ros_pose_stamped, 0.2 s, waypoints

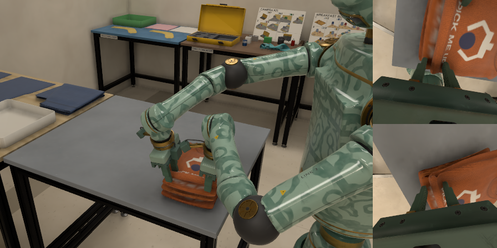R 530 -36 82, -16 -19 -97, -25 -94 23, 36. L 408 -7 81, 5 -19 -98, -24 -95 17, 36. Base. Camera 400 801 686, 9 -89 -45, -99 -12 3
right_pose: {position: {x: 0.5297, y: -0.0357, z: 0.0816}, orientation: {x: 0.983, y: -0.136, z: -0.068, w: 0.105}}
right_gripper: {position: 0.0364}
left_pose: {position: {x: 0.4083, y: -0.0068, z: 0.0810}, orientation: {x: 0.988, y: -0.119, z: 0.038, w: 0.092}}
left_gripper: {position: 0.0358}
base: {forward: 0.0000, left: 0.0000, turn_left: 0.000}

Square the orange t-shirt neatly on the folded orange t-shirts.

right_pose: {position: {x: 0.5297, y: -0.0361, z: 0.0811}, orientation: {x: 0.983, y: -0.136, z: -0.068, w: 0.105}}
right_gripper: {position: 0.0363}
left_pose: {position: {x: 0.4088, y: -0.0065, z: 0.0806}, orientation: {x: 0.987, y: -0.121, z: 0.040, w: 0.092}}
base: {forward: 0.0001, left: 0.0001, turn_left: 0.000}
